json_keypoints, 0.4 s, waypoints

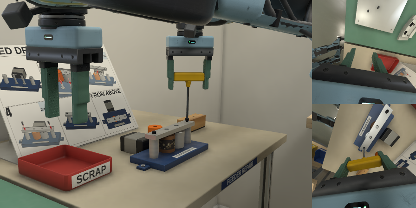R 470 -55 170, 1 1 -100, 76 65 1, 79. L 439 390 181, 1 0 -100, 100 -6 1, 50. Base. Camera 55 748 289, 53 -83 -19, -84 -54 0
{"right": {"points": [469.4, -55.6, 289.7, 432.7, -87.3, 169.2, 507.9, -22.6, 170.1]}, "left": {"points": [437.8, 390.5, 300.8, 474.0, 388.0, 181.1, 403.7, 392.3, 180.4]}, "base": [0.0, 0.0, 0.000]}

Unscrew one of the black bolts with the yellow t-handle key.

{"right": {"points": [469.2, -57.0, 287.8, 471.8, -101.0, 167.5, 467.8, -11.8, 168.0]}, "left": {"points": [437.6, 390.6, 301.1, 473.9, 388.1, 181.4, 403.6, 392.4, 180.7]}}
